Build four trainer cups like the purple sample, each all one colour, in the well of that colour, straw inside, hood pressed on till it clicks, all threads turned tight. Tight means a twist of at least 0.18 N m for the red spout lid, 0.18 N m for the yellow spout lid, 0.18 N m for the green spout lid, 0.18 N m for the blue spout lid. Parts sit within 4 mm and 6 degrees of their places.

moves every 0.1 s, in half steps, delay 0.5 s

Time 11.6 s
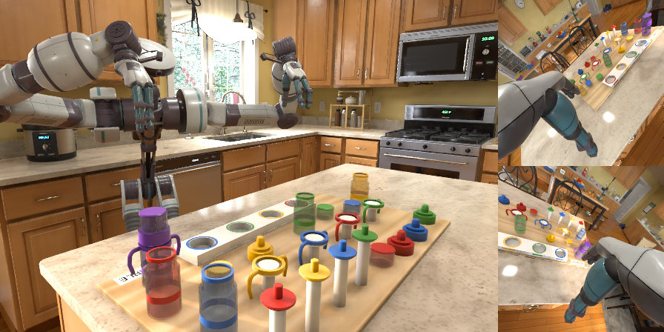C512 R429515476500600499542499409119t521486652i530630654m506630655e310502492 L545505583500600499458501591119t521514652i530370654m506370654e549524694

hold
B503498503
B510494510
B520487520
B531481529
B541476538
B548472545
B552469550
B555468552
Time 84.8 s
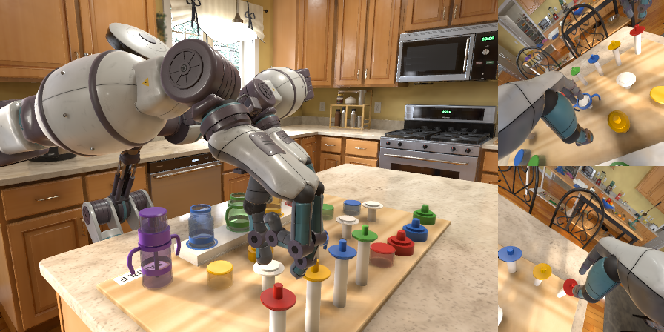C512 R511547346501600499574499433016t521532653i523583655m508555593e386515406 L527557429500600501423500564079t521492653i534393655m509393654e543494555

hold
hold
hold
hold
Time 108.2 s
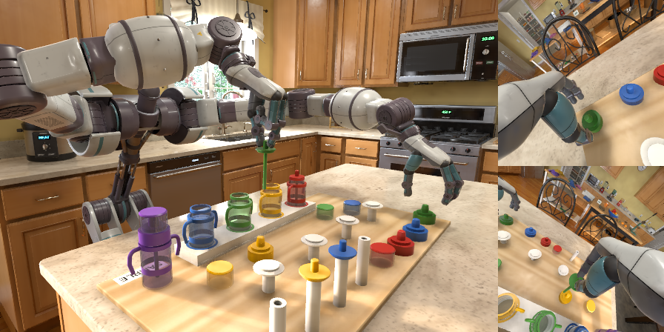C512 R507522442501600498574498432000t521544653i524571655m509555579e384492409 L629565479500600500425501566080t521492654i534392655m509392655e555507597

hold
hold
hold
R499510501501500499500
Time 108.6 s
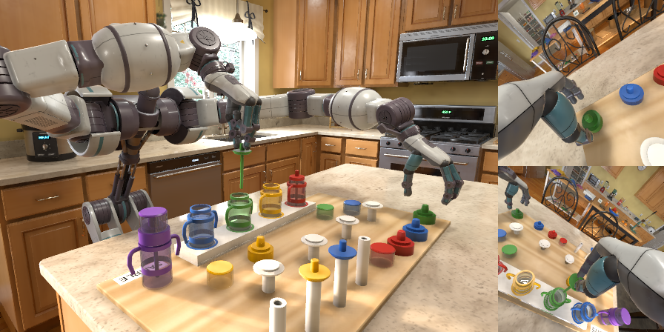C512 R496526452501600498574498432000t521544653i524571655m509555579e379493408 L629565479500600499425501566080t521492654i534392655m509392655e555507597

R499526501500500497500
R499550501498500496500
R497568503498500496500e488532492
R497580503e491536492
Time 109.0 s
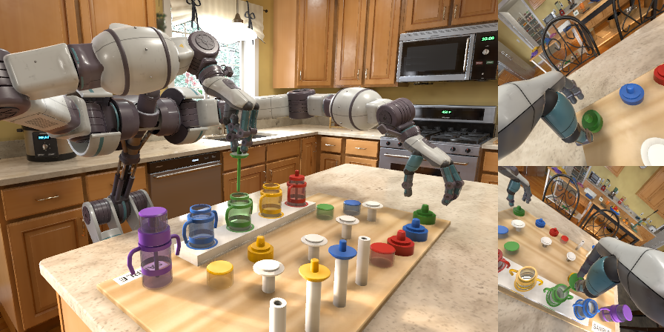C512 R495527453500600499574499433000t521544653i524571655m509555579e380493408 L629565478500600500425501566080t521492654i534392655m509392655e555507597

R499578501e496536493
R500564500e496530496
R500550500
R500530500
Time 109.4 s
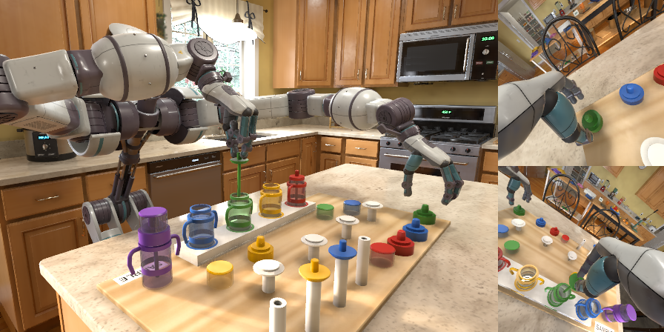C512 R495534453503600499574497433000t521544653i524571655m509555579e378498407 L629565479500600499425501566080t521492654i534392655m509392655e555507597

R500520500
R500510500
R500506500
hold
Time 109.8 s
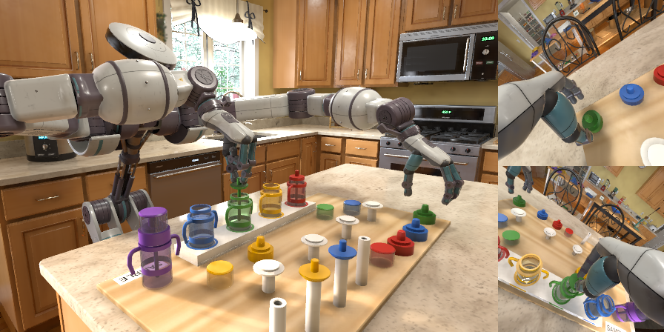C512 R495549453503600499574497433000t521544653i524571655m509555579e378504406 L629566479500600500425501566080t521492654i534392655m509392655e555507597

hold
Rt503510497i502490497m500501500
R500500500t501503499i501496499
Rt500499500i500501500m500499500
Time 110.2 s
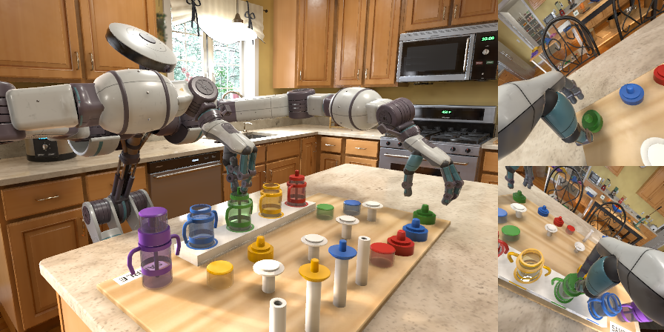C512 R495553453503600499574497433000t521544653i524571655m509555579e378506406 L629565479500600500425501566080t521492654i534392655m509392655e555506597

Rm500499500
hold
Rt500499500i500501500
hold
R500484500t500496500i499504500
R501464496t500493500i498508500m500501504
R515450476t500492500i498509500m500499505e497474503 Le500500500
R531450453i499506500m500499510e500478503
R545464430e506488503
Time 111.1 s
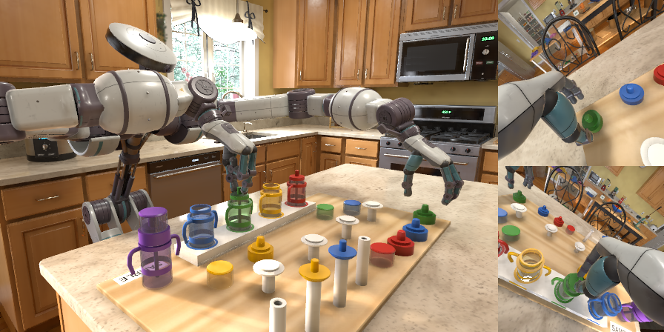C512 R495553453503600499574497433002t521542653i524573655m509555579e378506406 L629565479500600500425501566080t521492654i534392655m509392655e555506597

R553484418m500500506e507498501
R556498412500498500500e513506501
R557502411500498500500m500501503e518510501
R557504411500500500500e523508502
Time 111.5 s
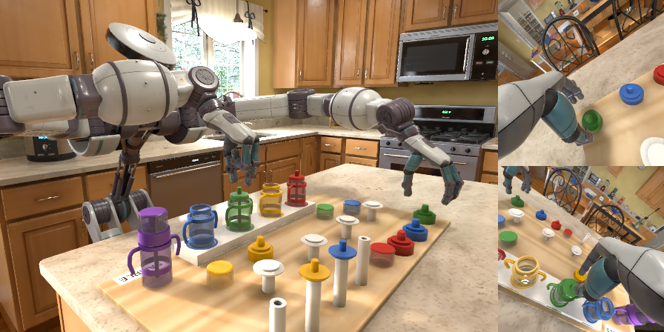C512 R498544448503600499574497433014t521534653i523582655m509554585e378502406 L629565479500600499425501566080t521492654i534392655m509392655e555506597

R556508412e527506504
R556510412
R557512414499500499500
R556514412
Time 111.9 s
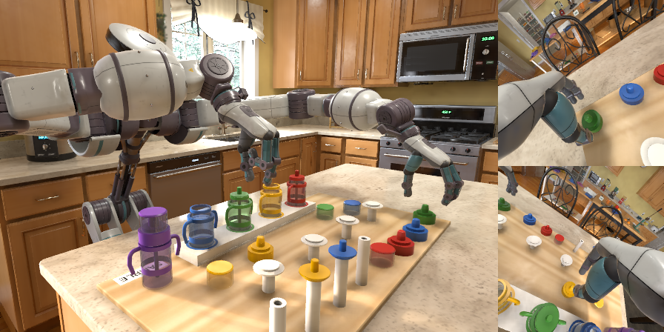C512 R510542430502600499574498433015t521533653i523583655m509554591e381503406 L629566478500600500425501566080t521492654i534392655m509392655e555507597

R557512414499500499500e544508509
R556510412499500499500e543502510
R556510415e551504513
R552514420e553508514
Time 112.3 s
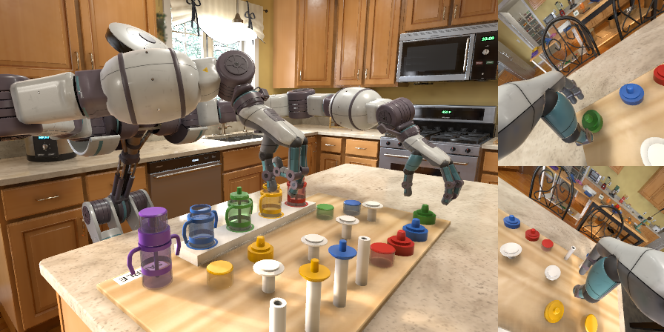C512 R521543411501600500574499433015t521533653i523583655m509555593e388505407 L629565479501600500425501566080t521492654i534392655m509392655e555507597

R548504427499500499500
R534510447
R523508467
R512504484
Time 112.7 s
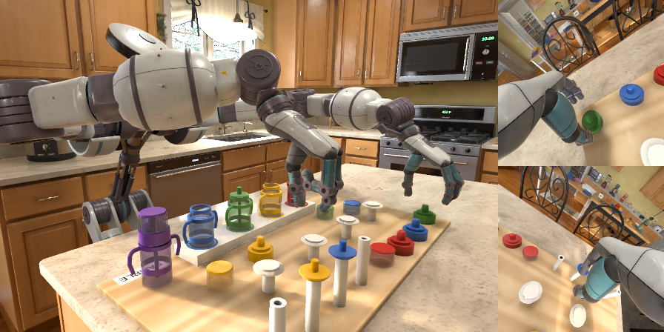C512 R533546393500600500574501433015t521533653i523583655m509555593e398506410 L629566479500600500425500566080t521492654i534392655m509392655e555507597

hold
hold
hold
R500500500
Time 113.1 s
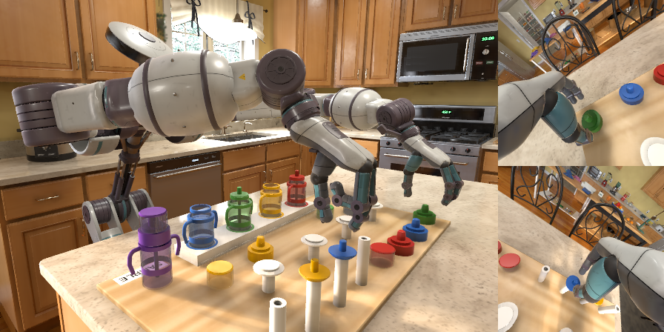C512 R541547381500600501574501433015t521533653i523583655m509555593e407507413 L629566478500600500425500566080t521492654i534392655m509392655e555506597

hold
R500502500t500501500i500497500
R500510500t501505500i501494500
R500524500497500500500i501494500
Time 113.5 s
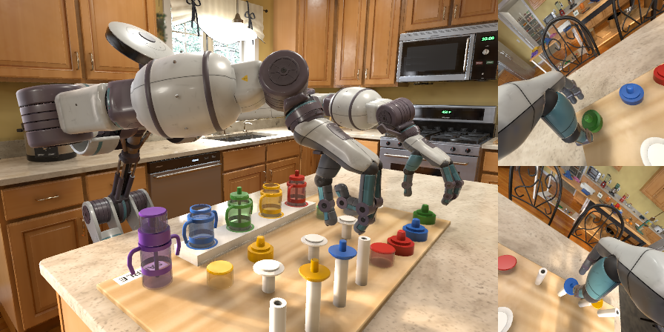C512 R541547380500600500574500433015t521533653i523583655m509555593e407507413 L629565479500600500425501566080t521492654i534392655m509392655e555506597

R500534500t500504500i501494500
R499536499t500504500i501494500
R499526499t500504500i501494500
R500518500t500504500i501494500
R500510500t500504500i501494500
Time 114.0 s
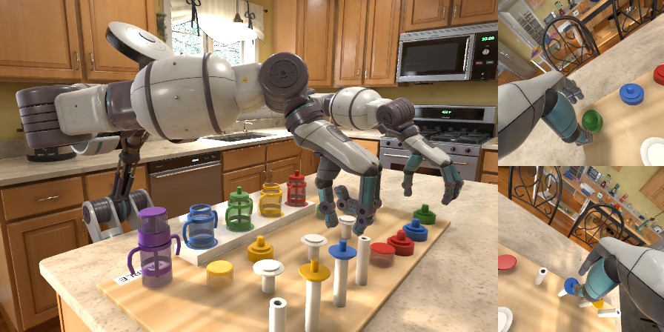C512 R541550380500600499574499433009t521537653i523578655m509555593e407509412 L629565479500600500425501566080t521492654i534392655m509392655e555506597

R500504500t500501500i500498499
Rt500504499i500495498m500500499
Rt501508497i501492496m500499496
Rt501509497i501490497
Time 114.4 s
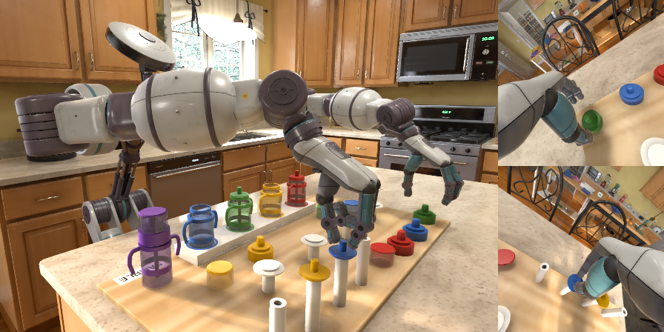C512 R541555380500600499574499433002t521541653i525571656m509555593e406512412 L629565478500600500425501566080t521492654i534392655m509392655e555506597

Rt501509497i502490497m500500496
Rm500500496
Rm500500496
Rt501510497i501489496m500500496
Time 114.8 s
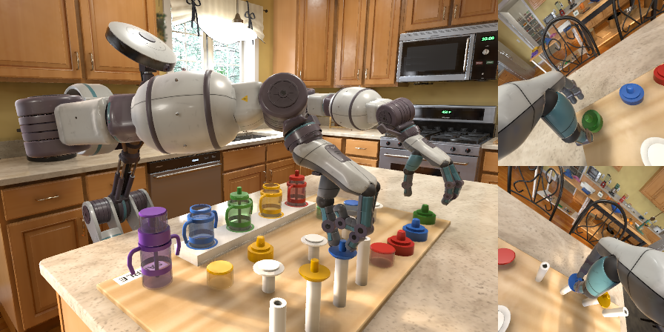C512 R541556380500600499574499433000t521542653i524570655m509554591e406512412 L629565479500600500425501566080t521492654i534392655m509392655e555506597

R500490500t502513496i502486495m500500496
R500480500m500500496e500486500
R500462500m500500496e501478501
R500448500m500501497e502472504
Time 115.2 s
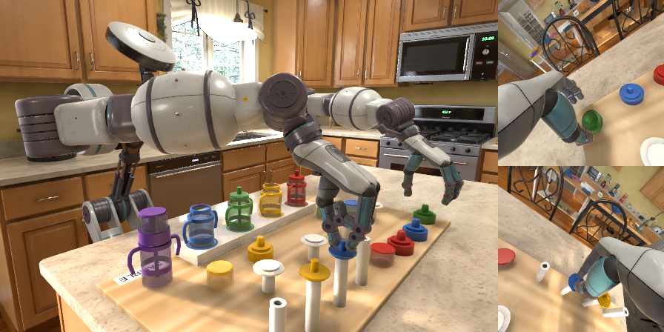C512 R541556380500600499574499433000t521542653i525569655m509554586e406512412 L629565479500600500425501566080t521492654i534392655m509392655e555506597

R501424501
R499422501
R500420500
R499422501e507462507
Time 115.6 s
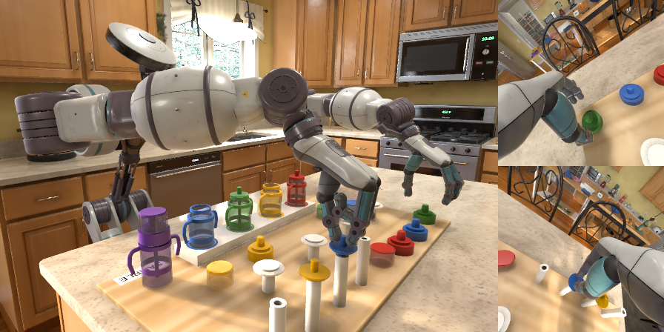C512 R541553380500600499574499433000t521543653i525569655m509554581e407510412 L629566479500600500425500566080t521492654i534392655m509392655e555507597

R482430516e484460502
R460442531
R436458544
R422468553
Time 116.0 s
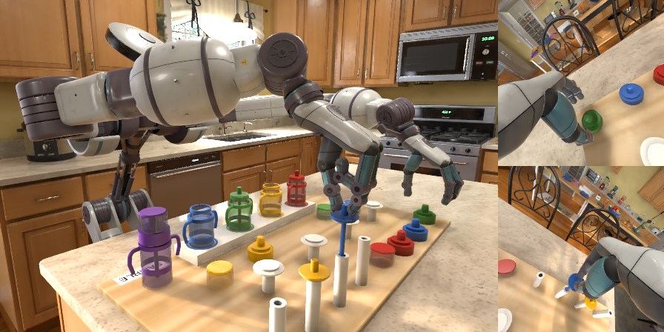C512 R541536380500600499574499433000t521543653i525569655m509555579e408503414 L629565479500600500425501566080t521492654i534392655m509392655e555507597

R415486557e416494478
R417492559e420492482
R418496560e420498485
R417502561e423502488
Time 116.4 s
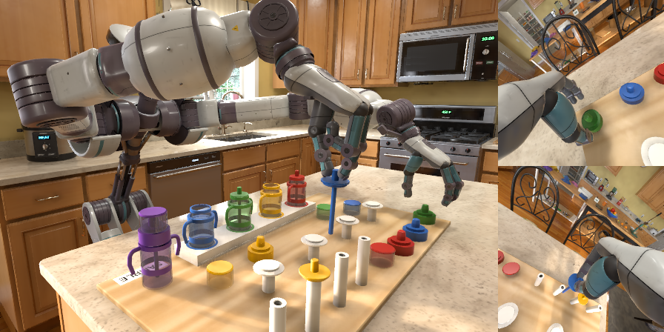C512 R534523386501600498574498433000t521543653i525569655m509555579e401496412 L629565479500600499425501566080t521492654i534392655m509392655e555507597

R415502560
R415500560
R415502560
R415504560e428502498
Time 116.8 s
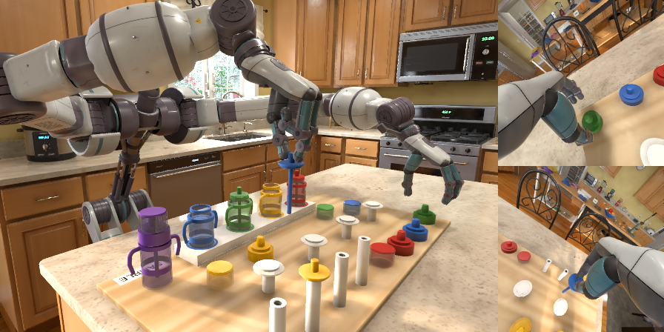C512 R516521398501600498574497433000t521543653i525569655m509555579e383495408 L629565478500600500425501566080t521492654i534392655m509392655e555507597

R415508560e431500500
R417508559e436500503
R424514554
R433520547
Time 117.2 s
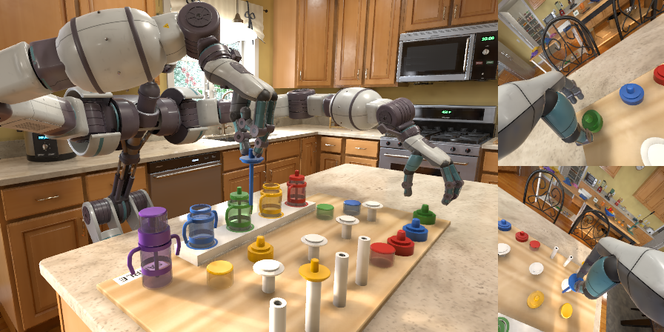C512 R498521411501600498574497433000t521543653i525569655m509555579e368497406 L629565479500600500425501566080t521492654i534392655m509392655e555507597

R454522534
R474520519
R489514509
hold
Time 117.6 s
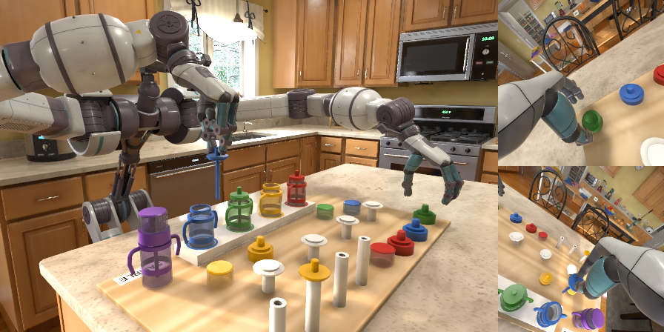C512 R481523424501600498574497433000t521543653i525569655m509555579e353497407 L629565479500600500425501566080t521492654i534392655m509392655e555507597

hold
R500500500501500501500
hold
hold
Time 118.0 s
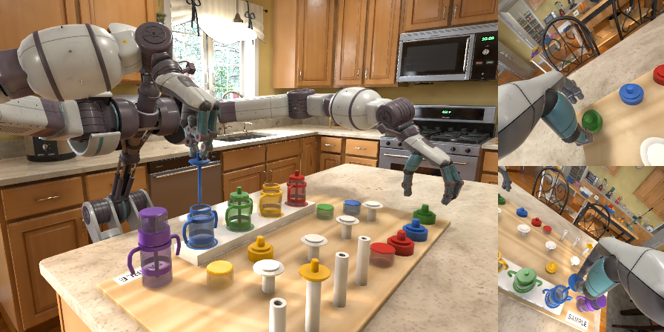C512 R474527429501600498574498433000t521543653i525569655m509555579e348500407 L629565479500600500425501566080t521492654i534392655m509392655e555507597

R500510500499500499500
R500526500497500497500
R497548500497500494500e483520500
R497566500497500494500e480522500
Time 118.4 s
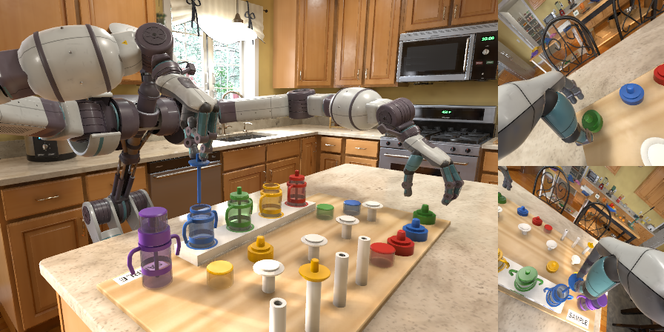C512 R474527429500600499574499433000t521543653i525569655m509555579e348500407 L629565479500600500425501566080t521492654i534392655m509392655e555507597

R497578500
R499576501
R500566500
R500546500
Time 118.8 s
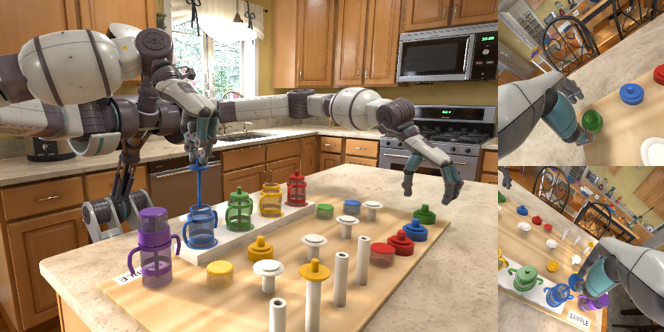C512 R474532429502600498574497433000t521543653i525569655m509555579e346502407 L629565479500600499425501566080t521492654i534392655m509392655e555507597

R500530500
R500518500
R499512499
hold
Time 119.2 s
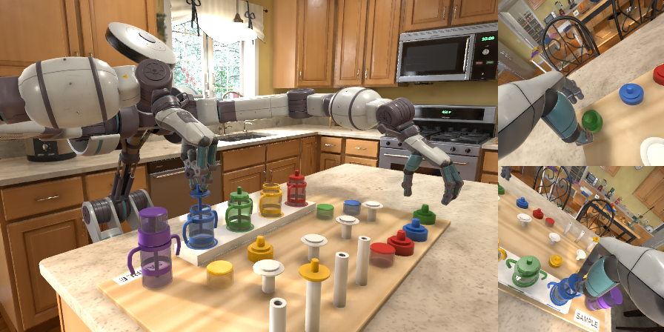C512 R473548429503600497574496433000t521543653i525569655m509555579e344508407 L629566478500600500425501566080t521492654i534392655m509392655e555506597

R500504500
hold
hold
R500500500
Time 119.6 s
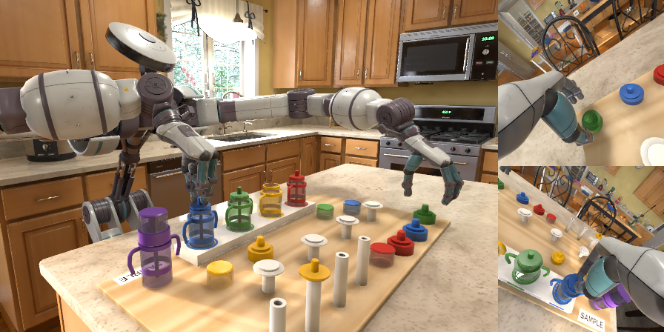C512 R473553429503600497574495433000t521543653i525569655m509555579e343510406 L629565479500600500425501566080t521492654i534392655m509392655e555506597

Rt502510497i502489496m500501500
R500498500t501503499i501496499m500501500
Rt500499500i500501500m500499500
Rm500499500
hold
Rt500499500i500501500
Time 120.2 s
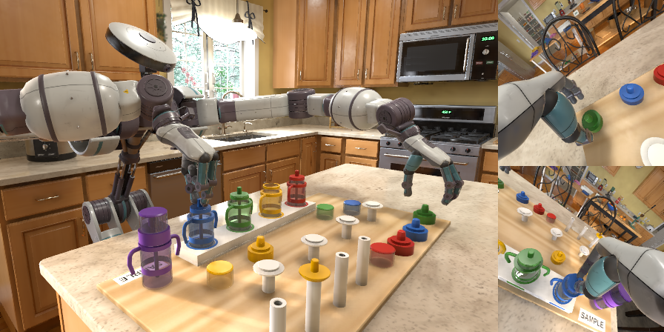C512 R473553429503600497574495433000t522543653i525569655m509555579e343511406 L629565479500600500425501566080t521492654i534392655m509392655e555506597

Rt500497500i499503500
R500498500t500499500i499502500m500500501
R500480500t500496500i499505500m500500502e500486500
R503460497t500493500i499508499m500497505e504478501
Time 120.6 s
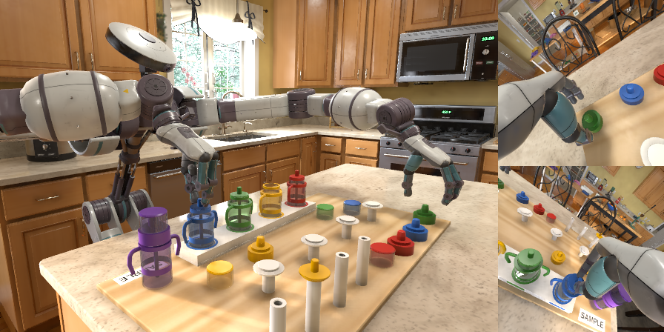C512 R473553429503600497574495433002t522541653i525571655m509555579e343511406 L629565479500600500425501566080t521492654i534392655m509392655e555506597

R521450475t500492500i499509499m500499508e518480498
R545450447t500496500i499506500m500500505e530482498
R560470425m500500503e545488496
R571486413501500501500t500501500m500500503e549494495
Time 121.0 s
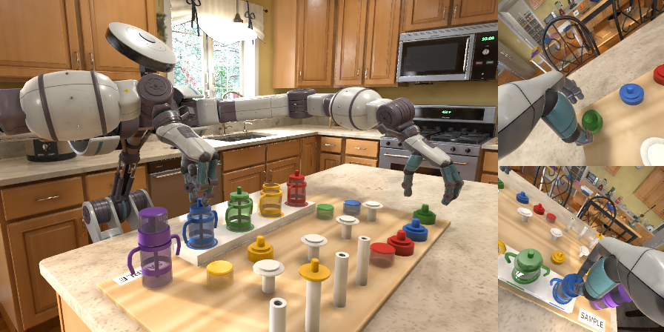C512 R474551429504600497574495433006t521539653i524574655m509555580e343509407 L629565478500600499425501566080t521492654i534392655m509392655e555507597

R573500409e555500494
R573504409500500500500m499500503e556502496
R571508411m499500503e558504497
R573510412499500499500e562506498
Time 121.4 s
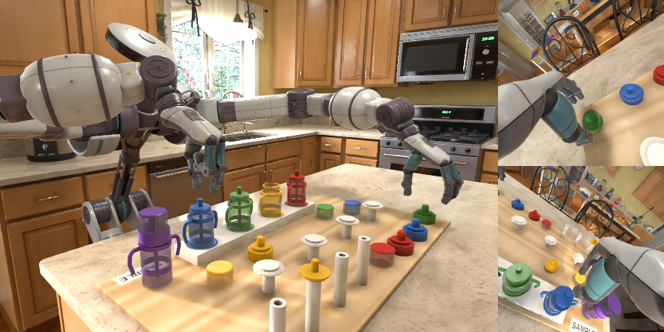C512 R479542421503600497574495433016t521532653i523583655m509553587e347506406 L629565479500600499425501566080t521492654i534392655m509392655e555507597

R573514412m500501502e564508500
R571514411e569504503
R573514409500502500500m500501501
R571512411
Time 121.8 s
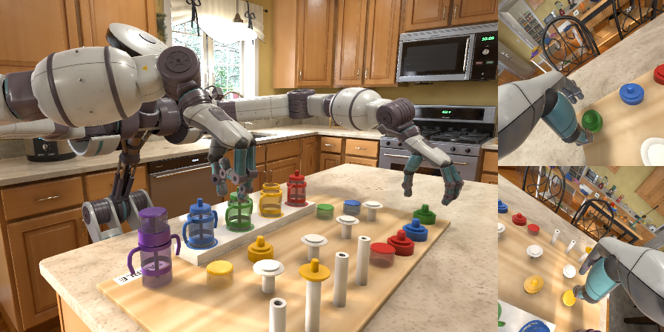C512 R497542400501600499574498433015t521533653i523583655m508553591e362506405 L629565478501600500425501566080t521492654i534392655m509392655e555507597

R566518419
R560512428e568504512
R544506445e557500510
R529504464e534500508
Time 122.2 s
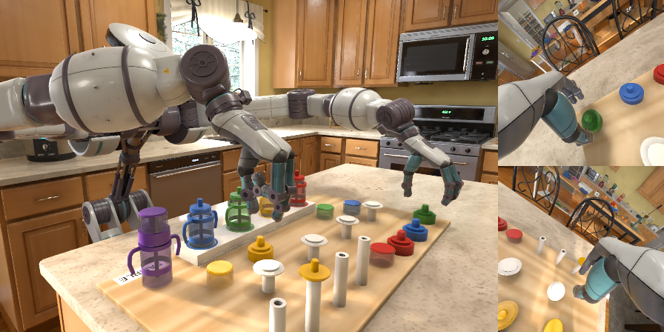C512 R512544381501600500574499433016t521533653i523583655m508554592e377506406 L629565478501600499425501566080t521492654i534392655m509392655e555506597

R514504483
R504496493499500499500
hold
hold
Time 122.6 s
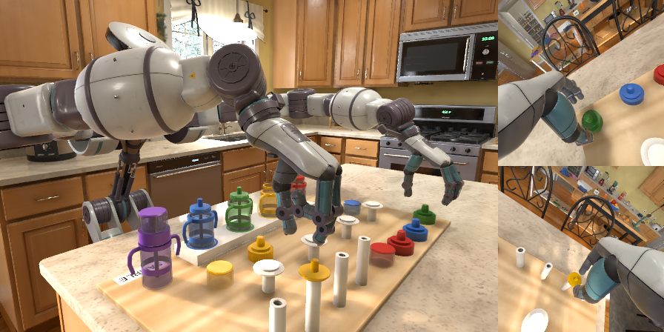C512 R524546365500600500574500433016t521533653i523583655m508554593e393508408 L629565478500600499425501566080t521492654i534392655m509392655e555506597

hold
R501502501
hold
hold
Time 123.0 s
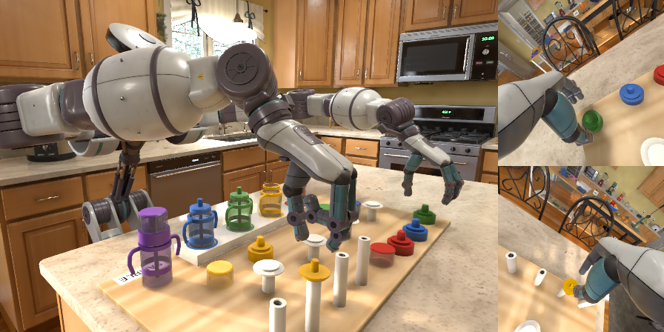C512 R526547363500600500574499433016t521533653i523583655m508554593e395508409 L629565479500600500425501566080t521492654i534392655m509392655e555507597

hold
R501514501t500502500i500497500
R500528503499498501500t500504500i500495500
R500538503i501495500
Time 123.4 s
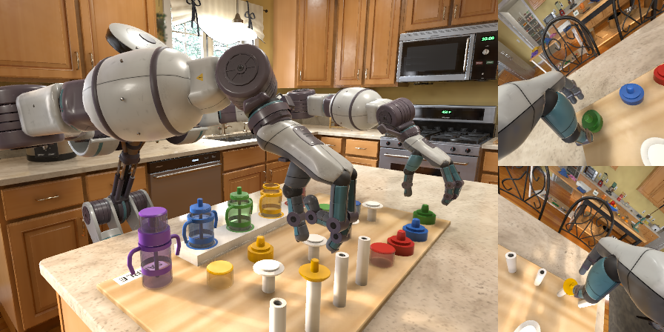C512 R526547363501600499574499433016t521533653i523583655m508554593e395508409 L629565479500600500425501566080t521492654i534392655m509392655e555507597

R500538500t500503501i501495500
R500530500t500503500i501495500
R500518500t500504500i500495500
R500508500t500505500i500495500
Ri501495500
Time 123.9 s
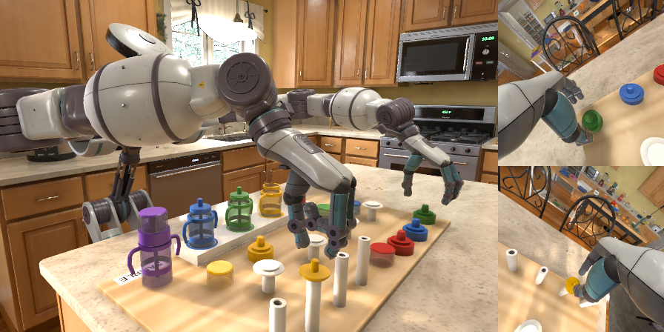C512 R526551364500600499574499433010t521536653i523579655m508554593e394510408 L629565479500600500425501566080t521492654i534392655m509392655e555507597

Rt500504500i501495500
R500500500t500501500i500499500
Rt500504498i500496498m500500499
Rt501508498i501492497m500500496
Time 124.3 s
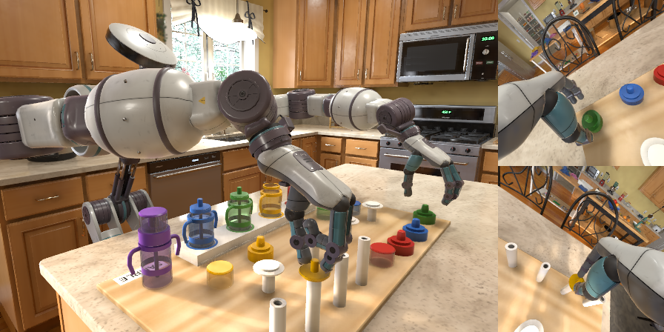C512 R526556364500600499575499433003t522540653i524573655m508554593e394512408 L629565478500600500425501566080t521492654i534392655m509392655e555507597

Rt501509497i502491497
Rm500500496
Ri501491497m500500496
Rt501508498m500500496
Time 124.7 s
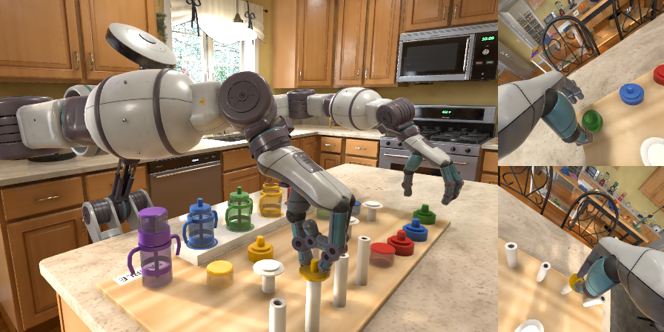C512 R526556364500600499575499433000t522542653i524571655m508554593e394512408 L629565479500600500425501566080t521492654i534392655m509392655e555507597

Rm500500496
R499498499
Rm500500496
hold
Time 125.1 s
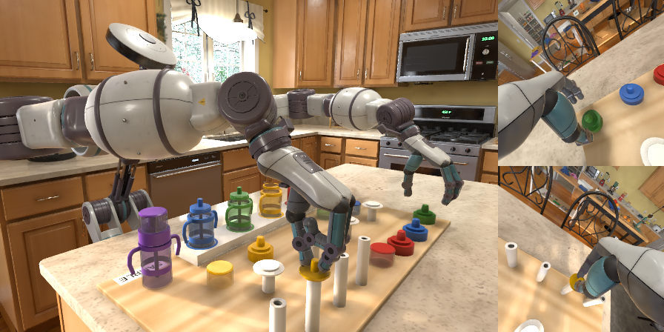C512 R526556364500600499575499433000t521543653i525570655m508554587e394512408 L629565479500600500425501566080t521492654i534392655m509392655e555507597

Rm500500497
Rt502509498m500501498
R500494500t502512497i502488496
R500486500t502513496i502487495m500501499
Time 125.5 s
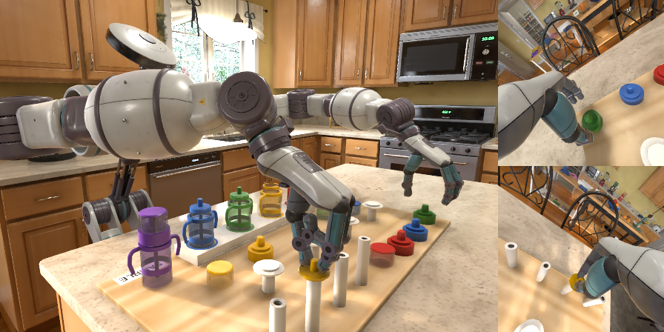C512 R526556363500600499575499433000t521543653i524570655m508554583e394512408 L629565479500600500425501566080t521492654i534392655m509392655e555507597

R500470500t502514496
R500454500e503474503
R501436501e503462506
R501422501
R501416501
